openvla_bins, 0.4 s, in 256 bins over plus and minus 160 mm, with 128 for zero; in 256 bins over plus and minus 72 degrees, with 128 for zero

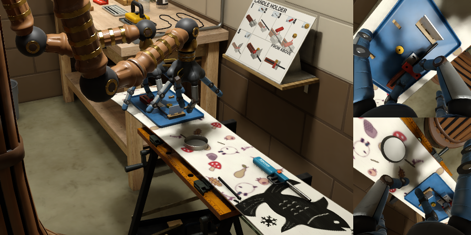R 33 -42 1802, 0 90 45, -48 -39 78, 28, tips 0 -24 179, 146 0 158, 0 24 179, -146 0 158. L -88 -70 1985, 10 92 39, 49 29 -82, 14, tips 0 16 163, 129 0 170, 0 -17 163, -129 0 170. Base. Camera 1654, 0 -90 -44

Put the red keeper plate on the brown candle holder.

128 128 128 128 128 128 37 128 128 128 128 128 128 128 128 128 128 128 128 128 136 132 128 128 128 0 128 128 128 128 128 128 128 128 128 128 128 128 128 128 128
